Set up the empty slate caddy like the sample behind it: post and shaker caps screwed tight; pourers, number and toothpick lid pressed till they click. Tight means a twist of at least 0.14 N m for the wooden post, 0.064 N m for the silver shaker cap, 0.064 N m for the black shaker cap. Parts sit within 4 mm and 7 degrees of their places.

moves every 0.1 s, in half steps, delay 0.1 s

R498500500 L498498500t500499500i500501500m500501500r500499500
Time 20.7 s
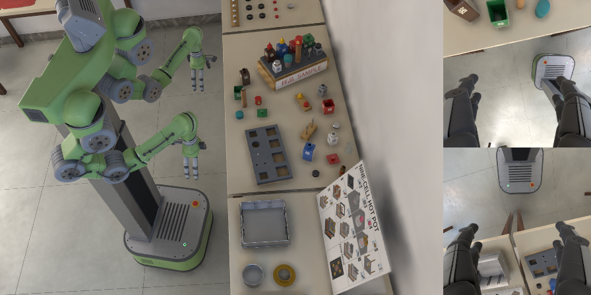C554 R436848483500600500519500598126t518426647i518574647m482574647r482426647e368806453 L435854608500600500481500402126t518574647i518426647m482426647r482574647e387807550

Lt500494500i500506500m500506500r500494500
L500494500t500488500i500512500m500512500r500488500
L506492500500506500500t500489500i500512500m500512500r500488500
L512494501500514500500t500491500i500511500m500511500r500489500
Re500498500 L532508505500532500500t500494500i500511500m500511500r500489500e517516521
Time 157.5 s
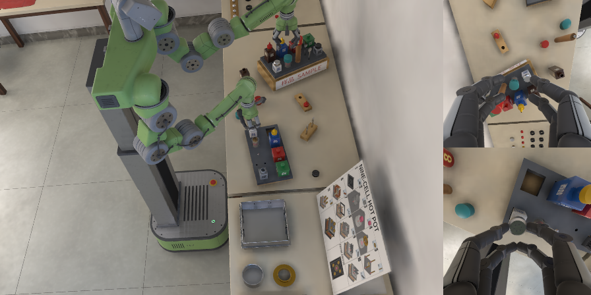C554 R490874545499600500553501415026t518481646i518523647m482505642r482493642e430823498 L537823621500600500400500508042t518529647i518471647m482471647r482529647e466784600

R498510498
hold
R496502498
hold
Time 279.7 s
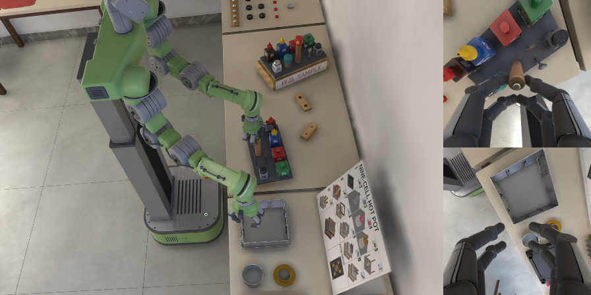C554 R487843415500600500593500464040t519472646i518528647m482528646r482472646e433804466 L495865520499600500452499412020t518517647i518481647m482494643r482506643e434810567

L498498502
hold
hold
hold
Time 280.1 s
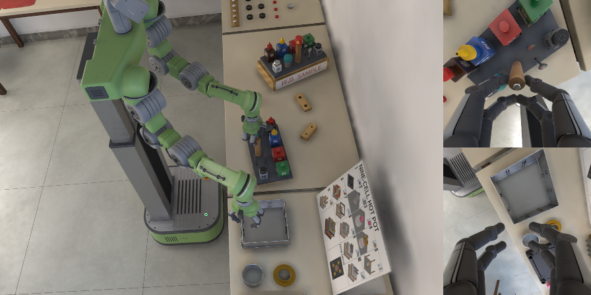C554 R487843415500600500593500464040t519472646i518528647m482528646r482472646e433804466 L495866520499600500452500412020t518517647i518481647m482494643r482506643e434810567

hold
hold
L504498508500548500500t500480491i500529487m500513493r500487493
L509498514500596500500t500471485i500540477m500525484r500476484
L513498515500616500500t500468482i500544473m500528481r500472481
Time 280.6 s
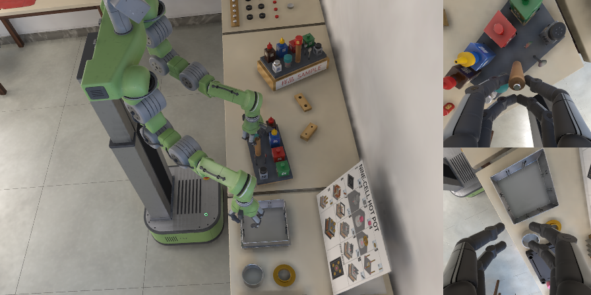C554 R487843415500600500593500464040t519472646i518528647m482528646r482472646e433804466 L496866521499600501425500434019t518517647i518482647m482495642r482505642e435811567

L516498511500618500500i500544473m500528481
L518498507500618500500
L518498503500618500500
L518498499500618500500
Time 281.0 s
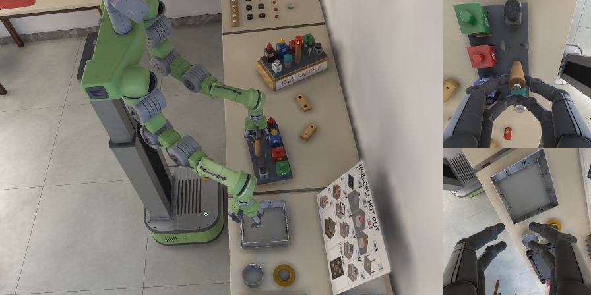C554 R487843415500600500593500464040t519472646i518528647m482528646r482472646e433804466 L499866522499600502400499504019t518517647i518482647m482495642r482505642e437814567

L518498495500616500500
L514498491498618500500
L513498489498618500500
L509498484500618500500
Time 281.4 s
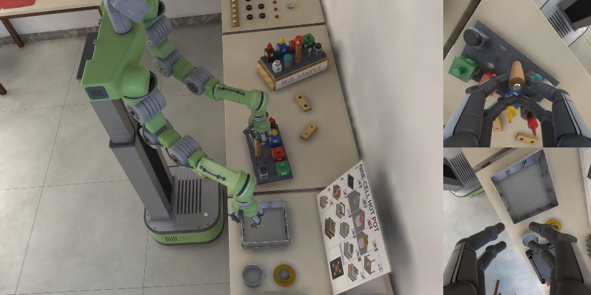C554 R487843415500600500593500464040t519472646i518528647m482528646r482472646e433804466 L502866521500600501438499579019t518517647i518482647m482495642r482505642e440816565

L505498482500618500500
L501498482500618500500
L497498482500618500500
L493498484500618500500
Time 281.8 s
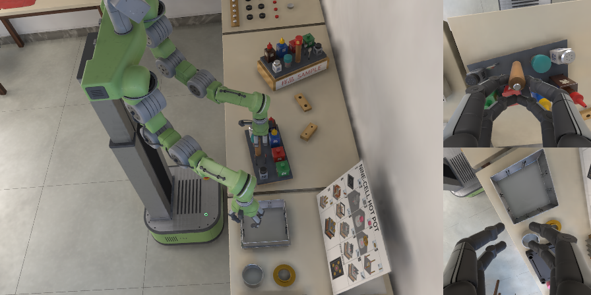C554 R487843415500600500593500464040t519472646i518528647m482528646r482472646e433804466 L503866517501600501521499598019t518517647i518482647m482495642r482505642e442818562

L489498485498618500500
L485498487498618500500
L482498489500618500500
L480498493500618500500
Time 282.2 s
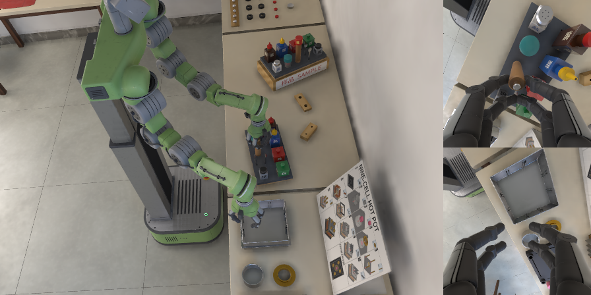C554 R487843415500600500593500464040t519472646i518528647m482528646r482472646e433804466 L501866514501600499588500547019t518516647i518482647m482495642r482505642e442821561

L480498497500618500500
L480498503500618500500
L480498507500620500500
L481498511498618500500
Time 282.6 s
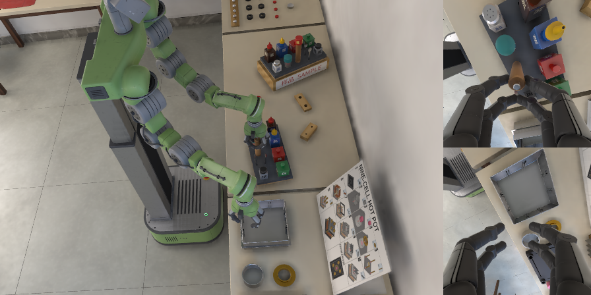C554 R487843415500600500593500464040t519472646i518528647m482528646r482472646e433804466 L497866513500600499593500463019t518516647i518482647m482495642r482505642e440824561

L483498513500610500500
L490498510500570500500
L496498504500526500500
L498498502500504500500
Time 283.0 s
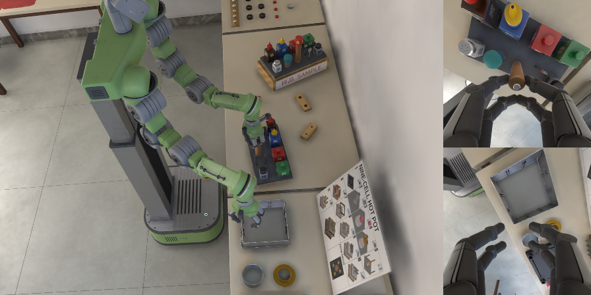C554 R487843415500600500593500464040t519472646i518528647m482528646r482472646e433804466 L495866515499600499552500415019t518516647i518482647m482495642r482505642e438827562

hold
Lt500475488i500535482m500522487r500478487
L498496502t500491497i500513496m500508496r500492496
L498496504502498498500t500501500i500500501m500499500r500501500
Lt500501500i500499500
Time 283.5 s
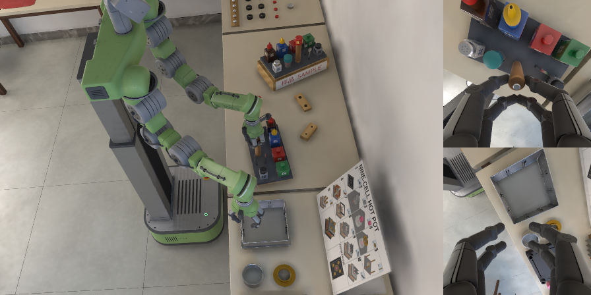C554 R487843415500600500593500464040t519472646i518528647m482528646r482472646e433804466 L495866515499600499552500415020t518517647i518481648m482495643r482506642e438827562

L500496502500492500500t500501500i500499500m500499500r500501500
L504498498500454500500t500501499i500498499m500498500r500501500
L508498492500414500500t500505499i500496499m500492501r500507501
L510498492500392498500t500508499i500494498m500487502r500513502
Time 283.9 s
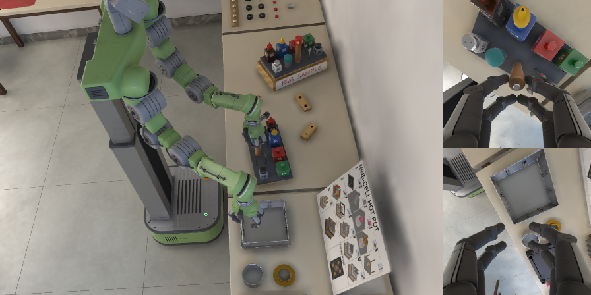C554 R487843415500600500593500464040t519472646i518528647m482528646r482472646e433804466 L496866515500600500571500429025t518520647i518479648m482492643r482508643e439826562

L512498495500386498500t500506500i500496499m500486503r500514503
L514500499500386500500t500502500m500490502r500511502
L516498503500388500500i500500501m500494502r500507502
L516498507500386498500i500501500
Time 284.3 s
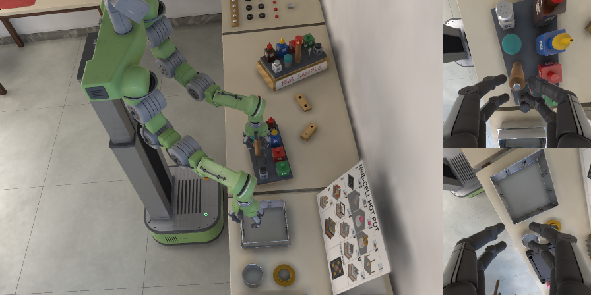C554 R487843415500600500593500464040t519472646i518528647m482528646r482472646e433804466 L500866514500600501599500515036t518526646i518474647m482477646r482523646e441820561

L514498509500386498500i500501500m500498501
L511498513498386498500e508490504
L509498514498386500500m500499500
L505498516500386500500
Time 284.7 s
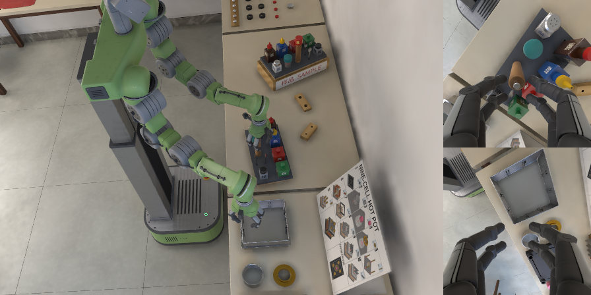C554 R487843415500600500593500464040t519472646i518528647m482528646r482472646e433804466 L503866515500600500563500578035t518526646i518475647m482476647r482524646e442817561

L503498518500388500500
L499498520500388500500
L495498520500386500500
L491498518500386498500e492492510
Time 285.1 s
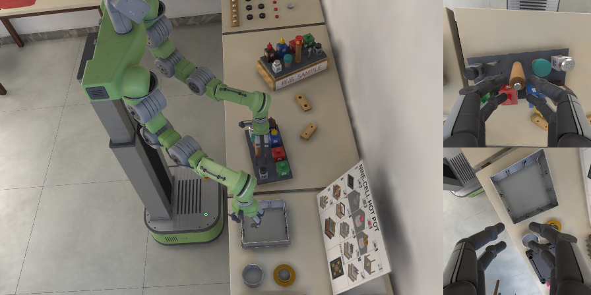C554 R487843415500600500593500464040t519472646i518528647m482528646r482472646e433804466 L503866519500600500485500599035t518526646i518475647m482475647r482524646e442814563

Re502502498 L489500516500386500500e490494510
L487498513500388500500
L485498511500386500500
L482500509500386500500
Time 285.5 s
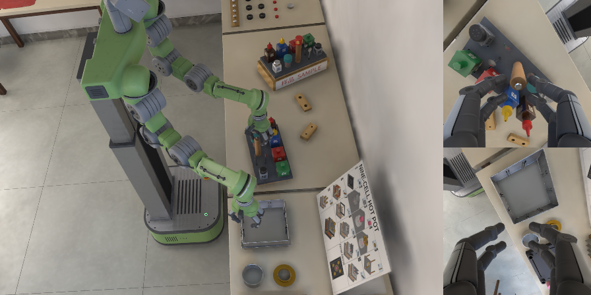C554 R487843415500600500593500464040t519472646i518528647m482528646r482472646e433804466 L501865521500600500416500554035t518526646i518475647m482475647r482524646e439812566

L480498507500386500500
L480498503500388500500
L480498497500388500500e490490502
L482498493500386500500
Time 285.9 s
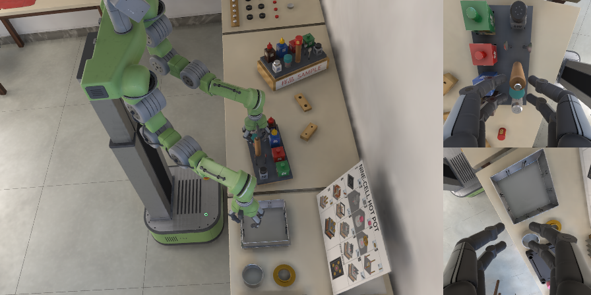C554 R487843415500600500593500464040t519472646i518528647m482528646r482472646e433804466 L497866522500600500407500464035t518526646i518475647m482475647r482524646e435808568

L486498493500394498500
L490500498500432500500
L494500500500476500500
L498498502
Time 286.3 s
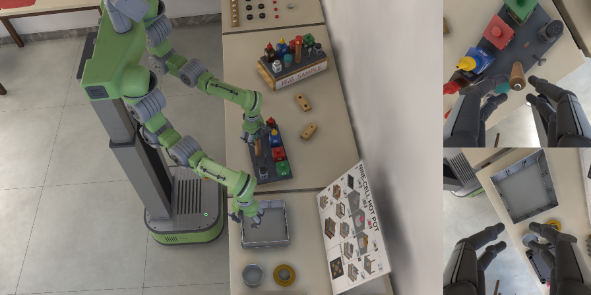C554 R487843415500600500593500464040t519472646i518528647m482528646r482472646e433804466 L495866521500600500436500423035t518526646i518475647m482475647r482524646e434806568

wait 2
L498498502500500500500
Lt500495500i500506500m500506500r500495500
L496500502t500489500i500511500m500512500r500489500
Lt500488500i500512500m500512500r500488500
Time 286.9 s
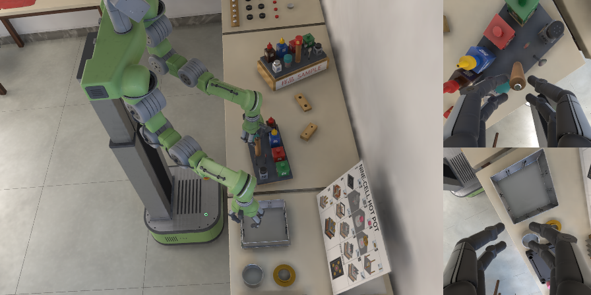C554 R487843415500600500593500464040t519472646i518528647m482528646r482472646e433804466 L495865521500600500436500423030t518523646i518477647m482478647r482522647e434806568

Lt500497499i500506498m500506498r500495498
L498498504t500488494i500521490m500517491r500483492
Lt500477488i500535480m500529482r500471483
Lt500471484i500540475m500532479r500468479
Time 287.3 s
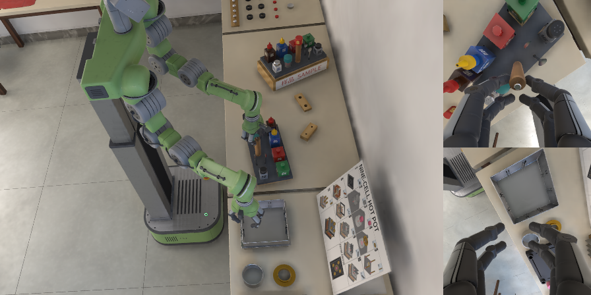C554 R487843415500600500593500464040t519472646i518528647m482528646r482472646e433804466 L495866521500600500436500423020t518518646i518483646m482495641r482506642e434806568

Lm500525484r500475484
L500496504500526500500t500470484i500541475m500526483r500473483
L506496508500570500500t500471485
L512496511498602500500
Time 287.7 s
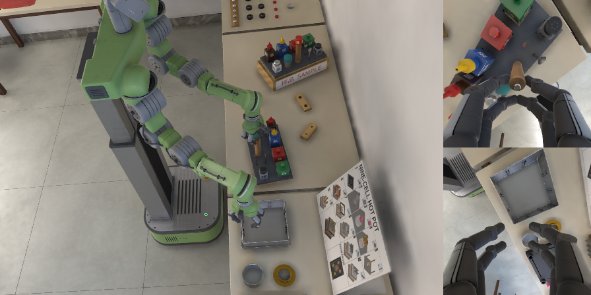C554 R487843415500600500593500464040t519472646i518528647m482528646r482472646e433804466 L496866521500600501426500433019t518517646i518483646m482496641r482505641e434806568

L514496509498610500500
L514496507500614500500
L514496503500614500500e516520493
L514496499498614500500
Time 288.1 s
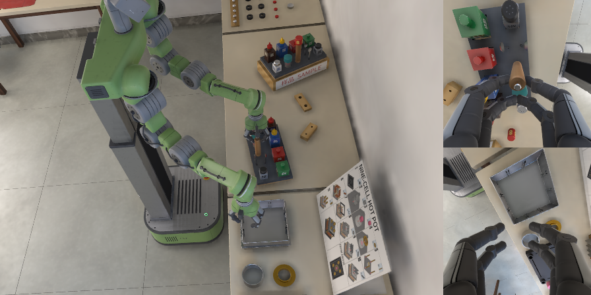C554 R487844415500600500593500464040t519472646i518528647m482528646r482472646e433805466 L500866522500600501402500519019t518517646i518483646m482495641r482505641e437810567

L512496495498614500500
L510496490500614500500
L509496488500614500500
L507496486500614500500
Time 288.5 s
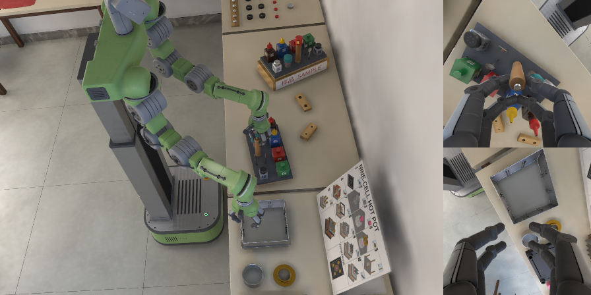C554 R487843415500600500593500464040t519472646i518528647m482528646r482472646e433805466 L503866520500600501448500586019t518517646i518483646m482495641r482505641e440813565

L503496486500614500500
L499496486500612500500
L495496486498612500500
L491496486500614502500
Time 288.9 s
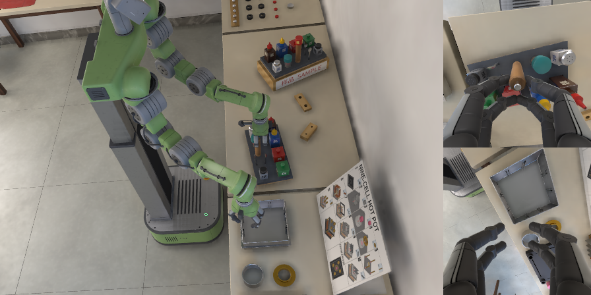C554 R487843415500600500593500464040t519472646i518528647m482528646r482472646e433805466 L503866517500600500519499598019t518517646i518483646m482495641r482505641e441815563

L489496487500614500500
L484496489500614500500
L482496493500614500500
L482496497500614500500
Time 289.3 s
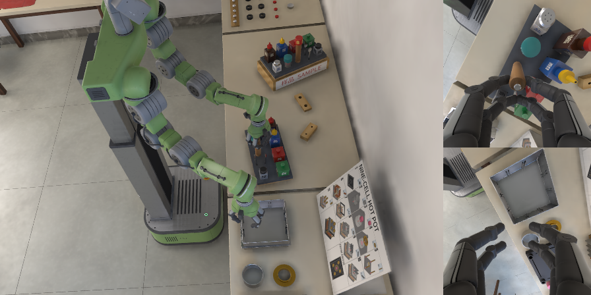C554 R487843415500600500593500464040t519472646i518528647m482528646r482472646e433805466 L501866514500600500591500542019t518517646i518483646m482495641r482505641e441819561

L480496499500614500500
L480496503500614500500
L482496507500614500500
L482496509502614500500
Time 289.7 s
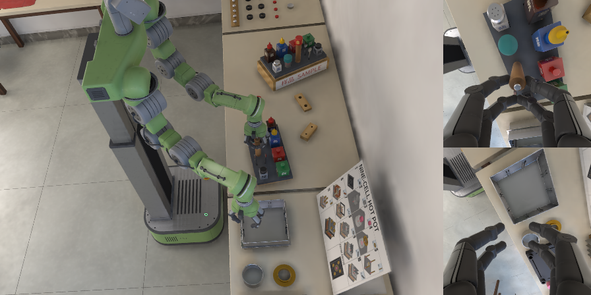C554 R487843415500600500593500464040t519472646i518528647m482528646r482472646e433805466 L497866514500600500595500470019t518517646i518483646m482495641r482505641e439822562

L483496513502614500500
L487496511500588500500
L494496508500542500500
hold
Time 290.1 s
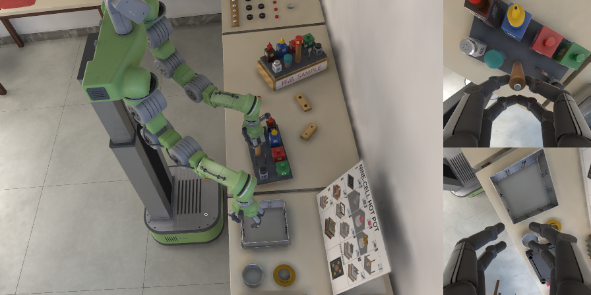C554 R487843415500600500593500464040t519472646i518528647m482528646r482472646e434805466 L495866516500600500553500415019t518517646i518483646m482495641r482505641e437825563

hold
L498496502500500500500
hold
Lt500485494i500523491m500514493r500486493
Lt500501500i500501500m500501500r500499500
L498496502500498498500i500499500m500499500r500501500
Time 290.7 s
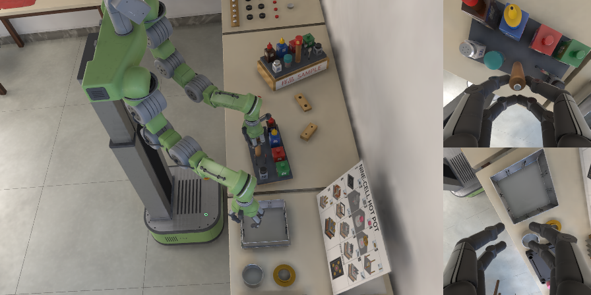C554 R487843415500600500593500464040t519472646i518528647m482528646r482472646e434805466 L495866516500600500552500415021t518518646i518482647m482495642r482506642e438825563

Lt500501500i500499500m500499500r500501500
L500498500500474500500t500501499i500499499m500499499r500501499
L504500494500432500500t500502499i500498499m500498499r500502499
L508500492500400500500t500506500i500495500m500489502r500511502
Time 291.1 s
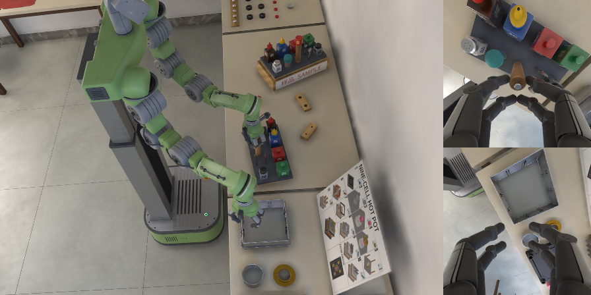C554 R487843415500600500593500464040t519472646i518528647m482528646r482472646e434805466 L495866515500600500564500423025t518521646i518480646m482493642r482508642e438825563

L512498493500390500500t500506501m500486504r500514504
L514498497500386500500t500503501m500487504r500513504
L514498501500386498500m500491503r500508503
L514498505500386498500r500505501
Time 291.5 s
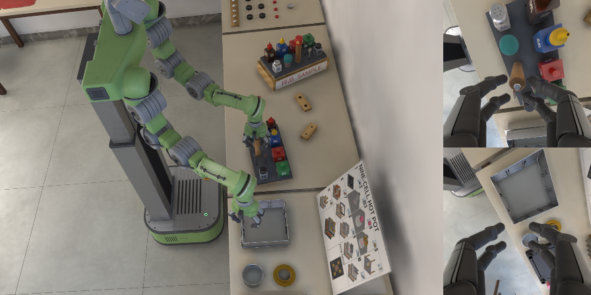C554 R487843415500600500593500464040t519472646i518528647m482528646r482472646e434805466 L498866514500600501600500494034t518526646i518476646m482479645r482521646e440820561

L514498507500388498500m500497501
L514498511498386500500e510486502
L511498515498386500500e508490504
L507498516500386500500m500499500
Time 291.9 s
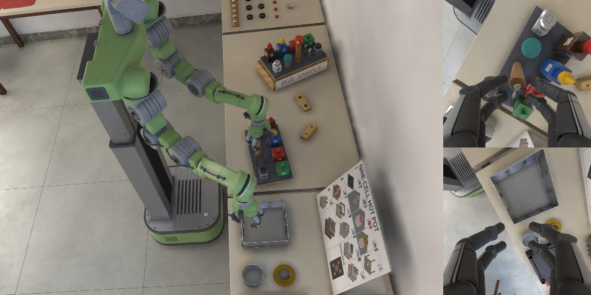C554 R487843415500600500593500464040t519472646i518528647m482528646r482472646e434805466 L502866515500600500571500571034t518526646i518475646m482476646r482525646e441816562

L503498516500388500500
L501500518500388498500
L499498520500386498500
L493498520500386500500
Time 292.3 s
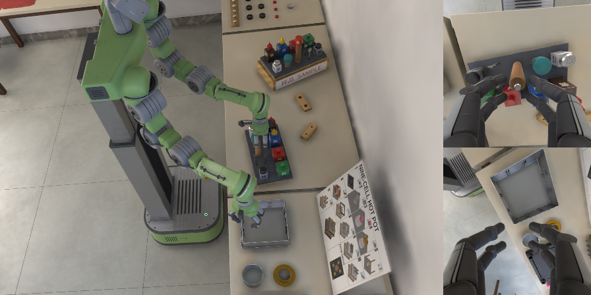C554 R487843415500600500593500464040t519472646i518528647m482528646r482472646e433805466 L503866518500600500495500600034t518526646i518475646m482475646r482525646e441813563

L491498518500388500500
L487500515500388500500
L485498513500386500500
L483498511500386500500e488492507
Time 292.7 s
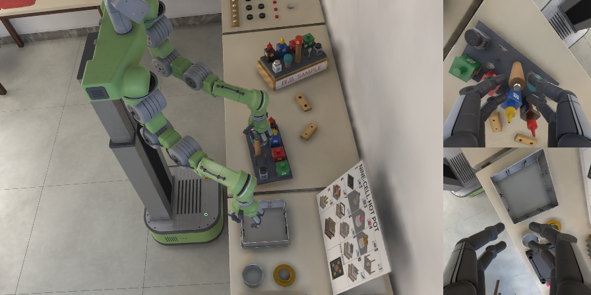C554 R487843415500600500593500464040t519472646i518528647m482528646r482472646e434805466 L501866521500600500422500563034t518526646i518475646m482475646r482525646e439809566

L482498507500386500500
L480498503500388500500
L480498499500386500500e488496503
L480500495500386500500e490502500
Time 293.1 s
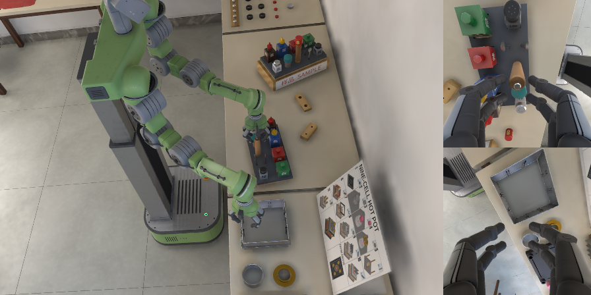C554 R487843415500600500593500464040t519472646i518528647m482528646r482472646e434805466 L498866522500600500401500483034t518526646i518475646m482475646r482525646e436807568

L484498493500388498500e492504498
L488498493500412500500e496500498
L492500498500454500500
hold
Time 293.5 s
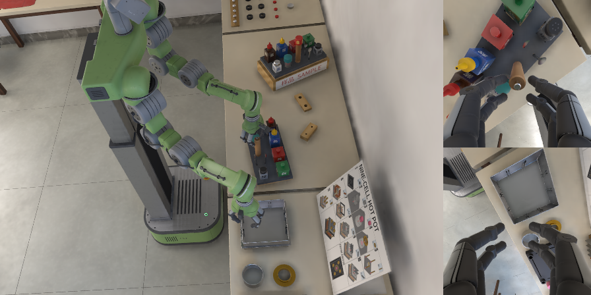C554 R487843415500600500593500464040t519472646i518528647m482528646r482472646e434805466 L495866521500600500435500424034t518526646i518475646m482475646r482525646e434807568

hold
hold
Lt501495500i500505500m500505500r500495500
Lt501489500i500511500m500511500r500489500
L498498502t500488500i500512500m500512500r500488500
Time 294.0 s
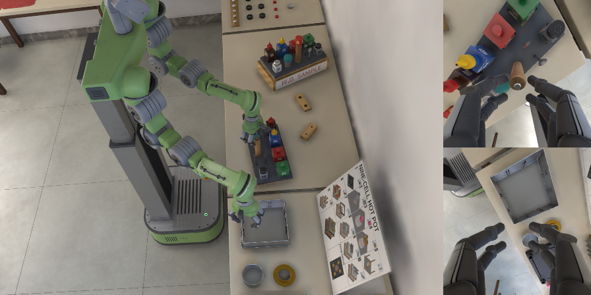C554 R487843415500600500593500464040t519472646i518528647m482528646r482472646e434805466 L495866521500600500437500422026t519521647i518479647m482479647r482521647e434807568

Lt500497499i500505499m500505499r500495499
Lt500487494i500520491m500517492r500484492
Lt500477488i500535480m500529483r500471483
Lt500471485i500540475m500532479r500468479
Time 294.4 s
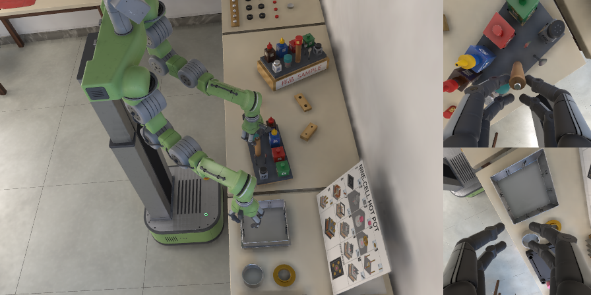C554 R487843415500600500593500464040t519472646i518528647m482528646r482472646e434805466 L495866521500600500437500423021t519518646i518482647m482492643r482508643e434807568

Lt500472485m500524484r500475484
L500496504500526500500t500470484i500541475m500526483r500474483
L506496508500570500500r500474484
L512496511498602500500
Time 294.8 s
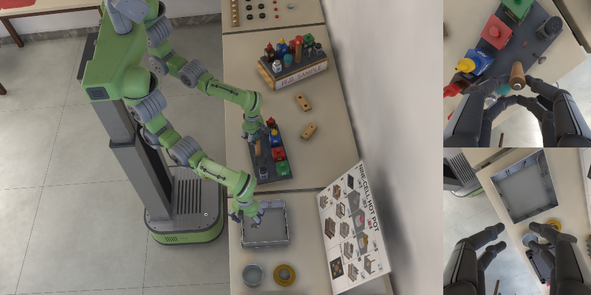C554 R487843415500600500593500464040t519472646i518528647m482528646r482472646e434805466 L496866522500600501420500439019t519517646i518482646m482495641r482505641e434808568

L514496509498612500500
L516496505500614500500
L516496501500614500500
Re502498498 L514496497498614500500e516520491
